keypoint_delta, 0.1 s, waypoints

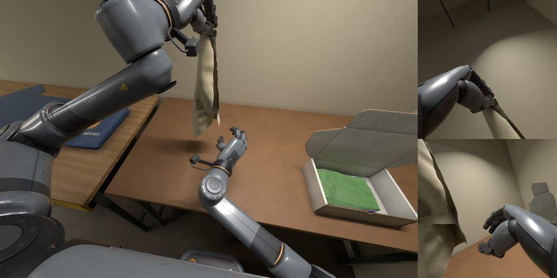R 70 415 382, -9 37 93, 83 -48 27, 33, tips 17 22 124, 26 72 124, 6 71 124, -15 72 121. L 5 92 458, 41 58 70, -29 81 -51, 0, tips 16 -34 124, 24 -49 124, 6 -52 127, -13 -48 121. Base. Head 9 49. Camera 627, 0 75 66, 100 0 0

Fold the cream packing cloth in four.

R479496518503469514505489501t500500500i500499500m500501500r500500500 L501500502500501498500501498t503477492i499511496m500509495r500500500 B500500500 E503500
